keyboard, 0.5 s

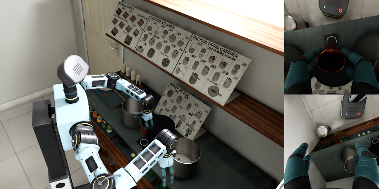R 135 928 604, 0 100 0, -34 0 94, 112, tips 19 -66 131, 19 66 131, -19 66 131, -19 -66 131. L 74 1129 1086, 0 100 0, -50 0 87, 43, tips 18 29 131, 19 -30 131, -19 -32 131, -19 31 131. Base. Camera 1317, 3 62 78, 100 -5 0

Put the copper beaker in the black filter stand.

L> a1 f26 w1 x15
